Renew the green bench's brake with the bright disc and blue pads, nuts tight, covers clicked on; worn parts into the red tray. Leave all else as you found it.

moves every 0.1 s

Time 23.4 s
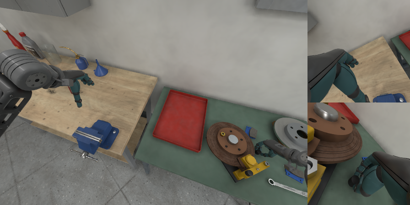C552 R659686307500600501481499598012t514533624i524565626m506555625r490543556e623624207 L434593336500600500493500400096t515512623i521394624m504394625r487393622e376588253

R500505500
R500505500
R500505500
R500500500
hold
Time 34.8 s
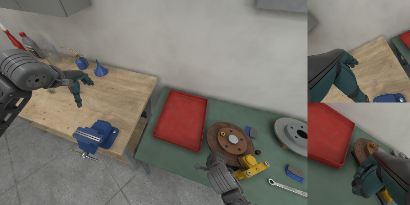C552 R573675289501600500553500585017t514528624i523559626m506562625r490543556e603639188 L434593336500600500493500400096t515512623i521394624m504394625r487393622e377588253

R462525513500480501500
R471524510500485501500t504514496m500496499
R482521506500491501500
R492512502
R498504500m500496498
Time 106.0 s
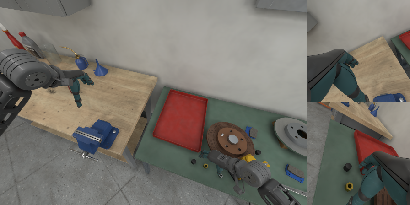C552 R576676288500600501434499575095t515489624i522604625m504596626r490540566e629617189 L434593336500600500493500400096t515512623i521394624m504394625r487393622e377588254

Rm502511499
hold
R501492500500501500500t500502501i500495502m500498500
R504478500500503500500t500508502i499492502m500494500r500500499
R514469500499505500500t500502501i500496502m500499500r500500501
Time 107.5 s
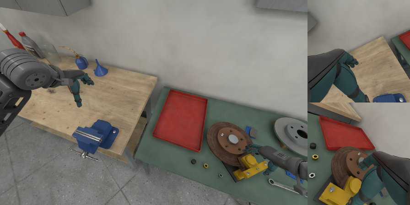C552 R624656287499600500463499593096t516491624i524603625m506602625r490540566e633606176 L434593336500600500493500400096t515512623i521394624m504394625r487393622e377588254

hold
R501501500
hold
hold
R501511500
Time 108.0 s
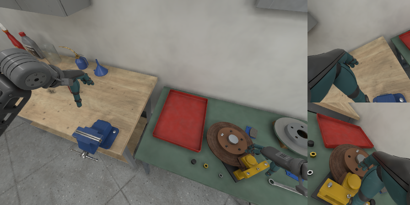C552 R626657287499600501464499593096t515492624i524603625m506602625r490540566e633606176 L434593336500600500493500400096t515512623i521394624m504394625r487393622e377588254

R502521500
R501524500500499500500
R500521500
R500513500
hold
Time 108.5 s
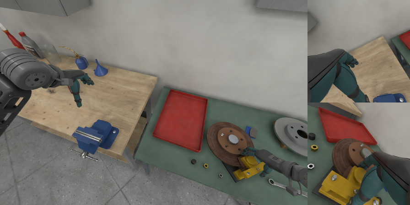C552 R626667287499600500464500593096t515492624i524603625m506602625r490540566e632608177 L434593336500600500493500400096t515512623i521394624m504394625r487393622e377588254

hold
Rt500506500i500497500m500495500
hold
Rt500506500i500496500m500495500
Rt500505500i500496500m500495500
Rt500506500i500496500m500495500
Rt500506500i500496500m500495500
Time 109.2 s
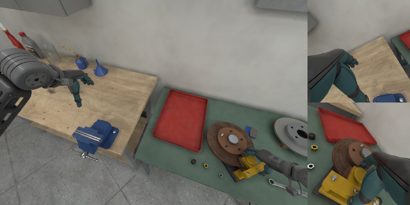C552 R626667287499600500464499593079t515501624i524595626m506595625r490540566e632608177 L434593336500600500493500400096t515512623i521394624m504394625r487393622e377588254

Rt500501500i500496500m500501500
Rt500502500i500501500m500499500
Rt500516501i500495501m500493500r500500498
Rt501530498i499488501m500486499r500500497
Rt502540495i499481501m500480498r500500497
Rr500500497
Ri499481500r500500497
Rr500500497
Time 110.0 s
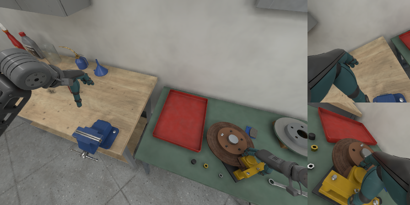C552 R626667287499600500464500593075t515504625i524594626m506594625r490540562e632608177 L434593336500600500493500400096t515512623i521394624m504394625r487393622e377588254

Rr500500497
R500499500
R500492500r500501497
R500483500
R501477501
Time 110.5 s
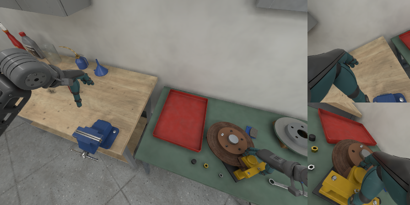C552 R626664287499600500464500593075t515504625i524593626m506594625r490541557e632608176 L434593336500600500493500400096t515512623i521394624m504394625r487393622e377588254

R501474499500502500500t503538494r500501499
R505477488500508500500
R510482475500516500500
R513489464499524500500r500501499
R515493461500529500500
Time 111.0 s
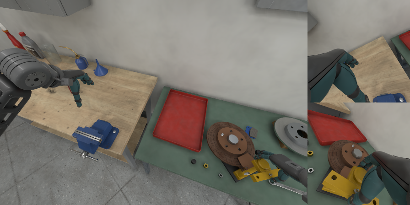C552 R630654277499600500485500599075t515504625i524594626m507594625r490542556e626609165 L434593336500600500493500400096t515512623i521394624m504394625r487393622e377588254

R514498465500532500500
R512503471499532500500
R509518479499531500500
R506535486500529500500
R502547493500525500500
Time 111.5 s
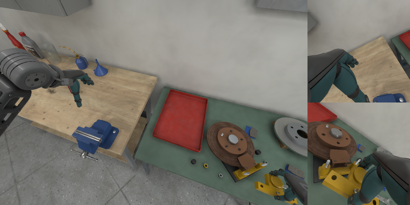C552 R636662262499600500543500590075t515504625i524594626m507594625r490543556e607619152 L434593336500600500493500400096t515512623i521394624m504394625r487393622e377588254

R501551498500520500500
R500545501500513500500
R499535501500508499500
R500518501
R500504501500501500500
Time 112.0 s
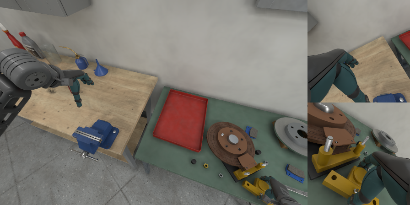C552 R636684262499600501563500578075t515504625i524594626m507594625r490543556e596630155 L434593336500600500493500400096t515512623i521394624m504394625r487393622e377588254

hold
R501498500
hold
hold
hold
R502497500
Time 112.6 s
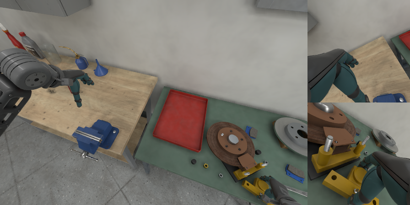C552 R636684262499600501563500578075t515504625i524594626m507594625r490543556e596630155 L434593336500600500493500400096t515512623i521394624m504394625r487393622e377588254

hold
hold
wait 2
R500500501
R500502501
R501503500
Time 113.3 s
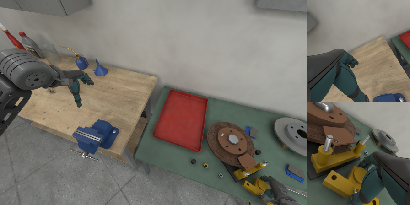C552 R636685262499600501563500578075t515504625i524594626m507594625r490543556e596630155 L434593336500600500493500400096t515512623i521394624m504394625r487393622e377588254

R501503500
R501503500e502499500
R500503501e502499501
R500498500
hold
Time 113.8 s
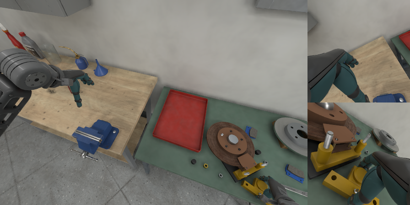C552 R636686262499600501563500578075t515504625i524594626m507594625r490543556e596630155 L434593336500600500493500400096t515512623i521394624m504394625r487393622e377588254

hold
hold
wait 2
R501500501t502533496i499484500m499483498
Rt501514500i500493501m500493500
Rt500499500i500501500m500501500
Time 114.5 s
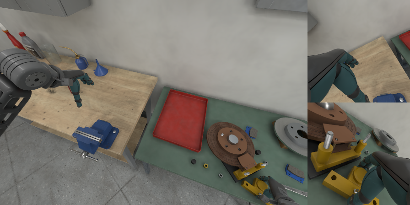C552 R636686262499600501563500578076t516503625i524594626m506594625r490543556e596630155 L434593336500600500493500400096t515512623i521394624m504394625r487393622e377588254

Rt500498500i500503500m500503500
Rt500496500i500505500m500505500
Rt500489499i500509499m500510500r500498504
Ri500505500m500506500r500499505
Rt500495500i500501500m500501500r500499505
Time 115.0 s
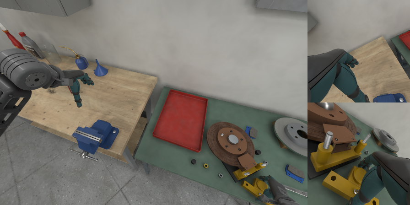C552 R636686262499600501563500578096t515491624i524603625m506603625r490542560e596630156 L434593336500600500493500400096t515512623i521394624m504394625r487393622e377588254

Rr500499506
Rm500499500
Rt500501500r500499504
hold
hold
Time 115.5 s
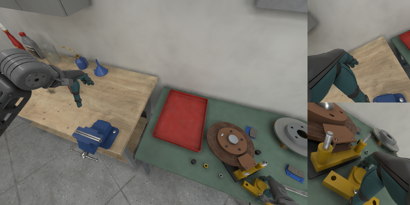C552 R636686262499600501563500578094t515492624i524601625m506601625r490540566e596630156 L434593336500600500493500400096t515512623i521394624m504394625r487393622e377588254

R499486500500499500500t500499500i500501500m500501500
R500472499500496500500
R501465499499486499500i500501500m500501500
R501463500499475500500
R500463502500470500500
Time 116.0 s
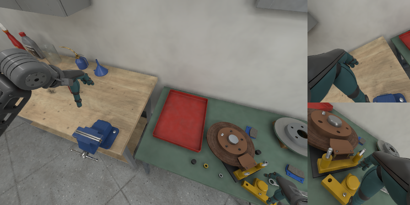C552 R636670262500600500540501592096t515491624i524603625m506602625r490540566e606621152 L434593336500600500493500400096t515512623i521394624m504394625r487393622e377588254

R499466503500470500500e528472497
R497474506500470501500e518488505
R496481508500470501500e512500513
R495486511500470501500e515499517
R495492513500469500500e522493521
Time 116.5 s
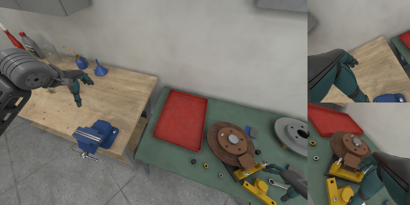C552 R634658266500600500484500599096t515491624i524603625m506602625r490540566e617613155 L434593336500600500493500400096t515512623i521394624m504394625r487393622e377588254

R495495514500469500500
R494496514500470500500
R494495515500470500500
R495496515500470500500
R495495515500470500500
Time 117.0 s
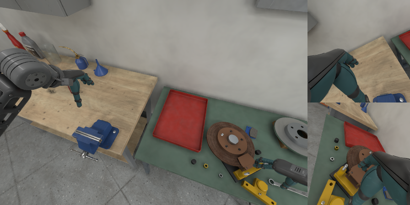C552 R631656274500600500433500574096t515491624i524603625m506602625r490540566e630607170 L434593336500600500493500400096t515512623i521394624m504394625r487393622e377588254

R494495515500470500500
R493495516500470500500
R493495517499470500500
R494495516499473500500
R496495514500476500500
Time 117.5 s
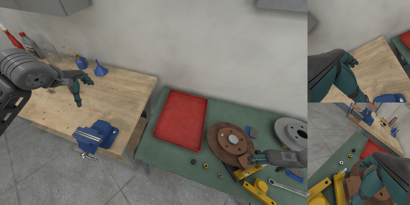C552 R628653282501600499404501529096t515491624i524603625m506602625r490540566e640597190 L434593336500600500493500400096t515512623i521394624m504394625r487393622e377588254

R495496513500477501500e508483533
R495497513500478500500e503493532
R496496513500479500500
R495501512500477500500
R494507512500473500500
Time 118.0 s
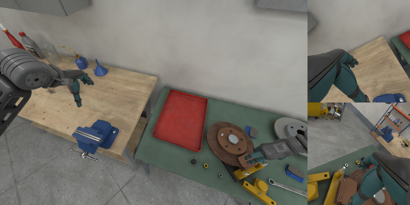C552 R625653289501600500401501485096t515491624i524603625m506602625r490540566e640598208 L434593336500600500493500400096t515512623i521394624m504394625r487393622e377588254

R496514509500476500500
R498521505500483500500
R500519500500491500500
R500509499
R500502500
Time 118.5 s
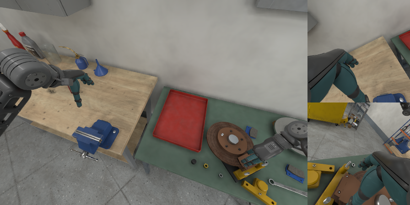C552 R624660291500600500407500464096t515491624i524603625m506602625r490540566e635605217 L434593336500600500493500400096t515512623i521394624m504394625r487393622e377588254

hold
hold
hold
R500512500
R500524501
R499529500
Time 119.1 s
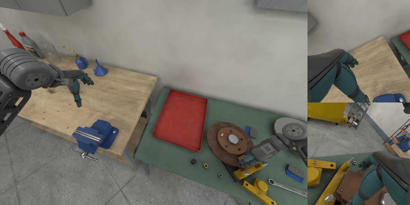C552 R624667291500600500407500464096t515491624i524603625m506602625r490540566e634607217 L434593336500600500493500400096t515512623i521394624m504394625r487393622e377588254

R499525500
R500516500500500500500
hold
hold
Rt500506500i500496500m500495500
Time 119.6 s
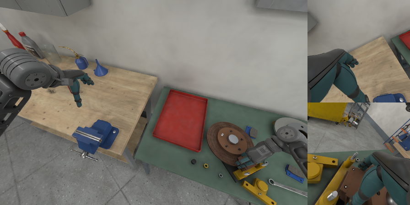C552 R624672291500600500407500464096t515491624i524602625m506602625r490540566e632609218 L434593336500600500493500400096t515512623i521394624m504394625r487393622e377588254

hold
Ri500496500m500495500
Rt500505500i500496500m500495500
Rt499506500i500495500m500495500
Rt500506500i500496500m500495500
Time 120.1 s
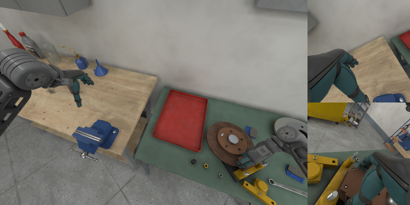C552 R624672291500600500407500464079t515500624i524594626m506594625r490540566e632609218 L434593336500600500493500400096t515512623i521394624m504394625r487393622e377588254

Rt500501500i500496500m500495500
Rt500506501i500498500m500498500
Rt500517501i499494501m500494500r500500498
Rt501528499i499490501m500490499r500500497
Rt501529498i499487501m500487499r500500497
Rr500500497
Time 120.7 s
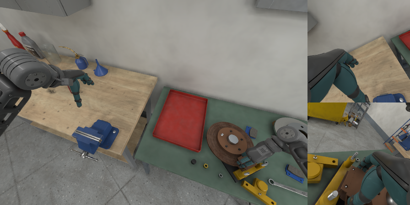C552 R624672291500600500407500464075t515503625i524594626m506593625r490540563e632609218 L434593336500600500493500400096t515512623i521394624m504394625r487393622e377588254

Ri499486500r500500497
Rr500500497
Rt502527498r500500497
hold
Ri499487501r500501497
hold
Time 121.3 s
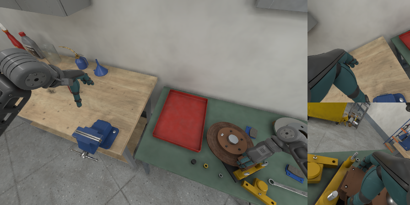C552 R624672291500600500407500464075t515503624i524593625m506592625r490541558e632609218 L434593336500600500493500400096t515512623i521394624m504394625r487393622e377588254

R499500500
Rr500501499
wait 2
R499484500500504500500
R499468500500509500500
R501454500500517500500
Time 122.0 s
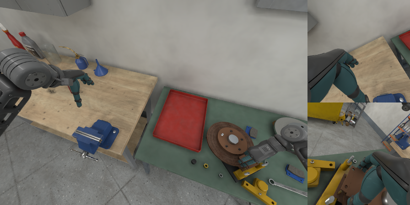C552 R624666291500600500405500470075t515502624i524593626m506592626r490542556e634607216 L434593336500600500493500400096t515512623i521394624m504394625r487393622e377588254

R506450500500525500500
R515462501500530500500e516472474
R522480501500531501500
R529494501501532501500
R533502501501532500500
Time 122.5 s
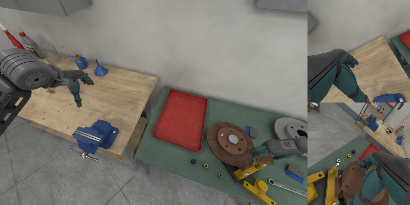C552 R633651291499600500403499524075t515502624i524593626m506592626r490542556e641594203 L434593336500600500493500400096t515512623i521394624m504394625r487393622e377588254

R534505501500532499500
R534506502500532499500
R535506502500532500500
R535506501501532500500
R535506501501532499500
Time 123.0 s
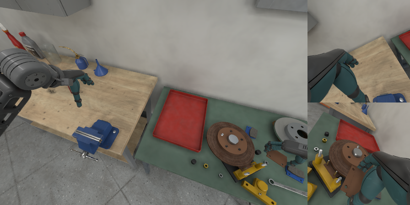C552 R652654292499600500434500575075t515502624i524593626m506592626r490542556e642592193 L434593336500600500493500400096t515512623i521394624m504394625r487393622e377588254

R537506501500532499500
R539506502500532500500e500499494
R540506502500532499500e501495496
R541507502500532499500e502493499
R541507501500532499500e503491503
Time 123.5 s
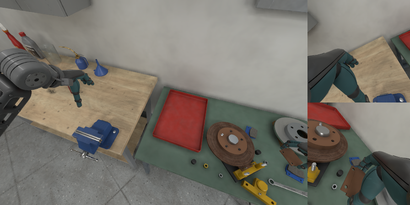C552 R673658293500600500489500599075t515502624i524593626m506592626r490542556e642591190 L434593336500600500493500400096t515512623i521394624m504394625r487393622e377588254

R542507501500532499500e504488507
R541506502500531499500e505484512
R535506502500527499500e505485515
R528503502500521499500e503489513
R516502501500512499500e502495509
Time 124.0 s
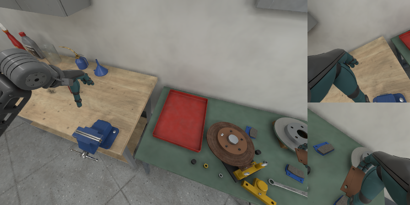C552 R692662294500600500540500591075t515502624i524593626m506592626r490542556e644585196 L434593336500600500493500400096t515512623i521394624m504394625r487393622e377588254

Re501497503
hold
hold
Rt503528498r500501500
hold
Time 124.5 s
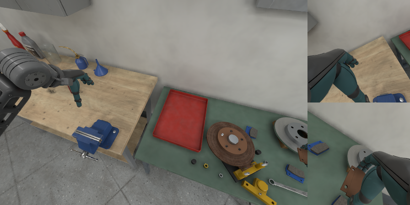C552 R694662294500600500544500590075t515502624i524593626m506592626r490542556e644584197 L434592336500600500493500400096t515512623i521394624m504394625r487393622e377588254

B500500503
B501501510
B501503521
B501506533
B502507544
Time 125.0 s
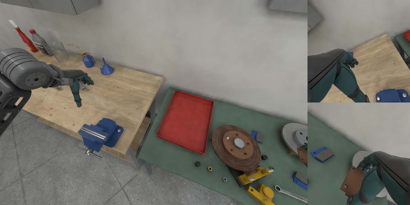C552 R694662294500600500544500590075t516502624i524593626m506592626r490543556e644584197 L434593336500600500493500400096t515512623i521394624m504394625r487393622e377588254

B503508553
R501498501t500528498 B503509561
B504510567
B506510572
B506511576
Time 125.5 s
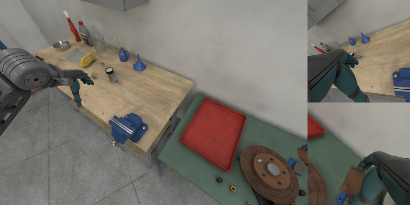C552 R694662293500600499544500590075t515503624i524593626m506592626r490543556e644584197 L434592336500600500493500400096t515512623i521394624m504394625r487393622e377588254

B506511578
B508511578
B509510576
R501498502501500500500 B508509573
B507508568
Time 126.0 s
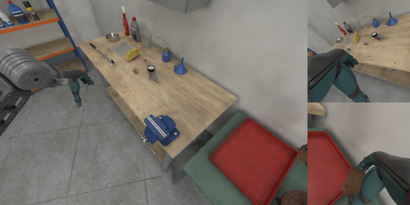C552 R694661294500600500544500590075t515503624i524593626m506592626r490543556e644584196 L434592336500600501493501400096t515512623i521394624m504394625r487393622e377588253

B507506561
B507505553
B506504544
B505503534
B503502523
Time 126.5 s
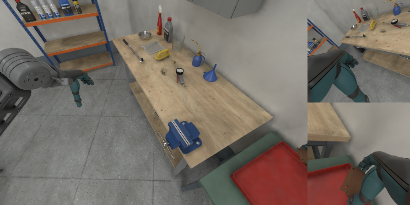C552 R694662294500600500544500590075t515503624i524593626m506592626r490543556e644584197 L434592336500600500493500400096t515512623i521394624m504394625r487393622e377588254

B501501511
hold
hold
hold
hold
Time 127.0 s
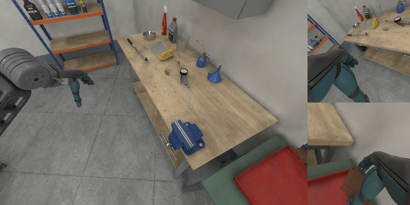C552 R694662294500600500544500590075t515503624i524593626m506592626r490543556e644584197 L434592336500600500493500400096t515512623i521394624m504394625r487393622e377588254

hold
hold
R502513499
R503528498
R501534498500501501500
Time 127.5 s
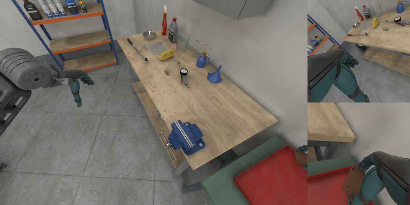C552 R694670293500600500544500590075t515503624i524593626m506592626r490543556e643589197 L434592336500600500493500400096t515512623i521394624m504394625r487393622e377588254

R501530499
R502517500
R501505500
hold
hold
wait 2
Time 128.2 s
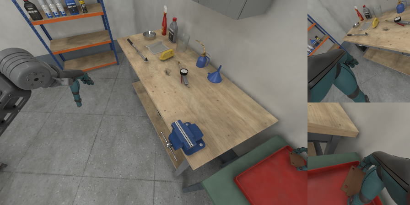C552 R695676293499600500544500590075t515503624i524593626m506592626r490543556e641597199 L434592336500600500493500400096t515512623i521394624m504394625r487393622e377588254

R501499500
R502499500
hold
hold
hold
R495506500499501499500
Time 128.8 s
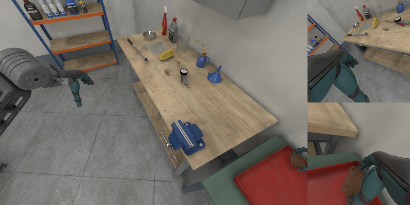C552 R695676293500600500544500590075t515503624i524593626m506592626r490543556e640597200 L434592336500600500493500400096t515512623i521394624m504394625r487393622e377588254

R492514499499501497500
R493519498
R497518499
R500510500
R501502501
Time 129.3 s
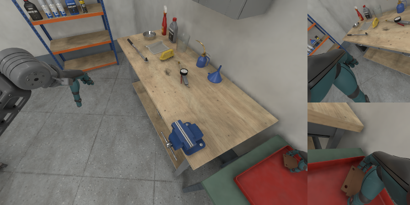C552 R692684292502600499545500589075t515503624i524593626m506592626r490543556e639601200 L434592336500600500493500400096t515512623i521394624m504394625r487393622e377588254

hold
hold
hold
R501501500
R501503500
R500505500
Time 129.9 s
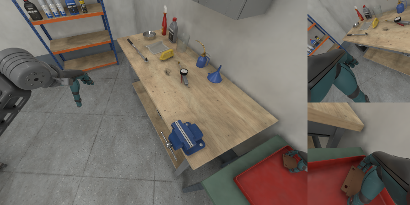C552 R692686292502600499545500589075t515503624i524593626m506592626r490543556e638602200 L434592336500600500493500400096t515512623i521394624m504394625r487393622e377588254

R501504500
R501504501
R500505501
R500499500
hold
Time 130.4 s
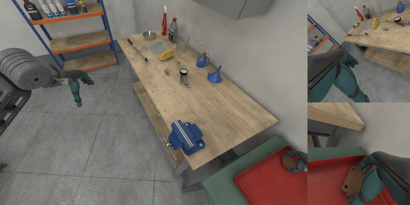C552 R693687292502600499545500589075t515503624i524593626m506592626r490543556e638603201 L434592336500600500493500400096t515512623i521394624m504394625r487393622e377588254

hold
R500499500
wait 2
R500500500t501522499i498489501m500490499
Rt500508501i499496501m500496500
Rt500499500i500501500m500501500
Rt500497500i501503500m500503500
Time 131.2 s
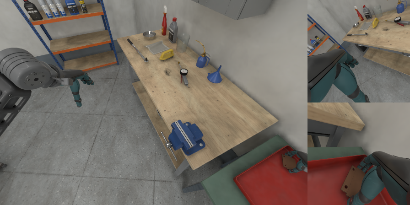C552 R693687292502600499545500589078t515500624i524594626m506593626r490543556e638603201 L434592336500600500493500400096t515512623i521394624m504394625r487393622e377588254

Rt500496500i501505500m500505500
Rt500492500i500507500m500507500r500498504
Rt500495500i499502500m500504500r500499505
Rr500499505
Rr500499505
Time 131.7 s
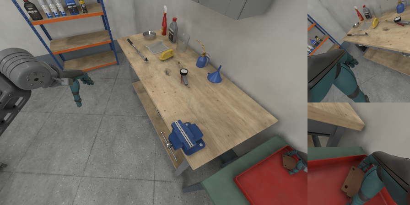C552 R693687292502600499545500589090t515494624i524599626m506600626r490541561e638603201 L434592336500600500493500400096t515512623i521394624m504394625r487393622e377588254

Rr500499505
hold
hold
hold
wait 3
R500486500
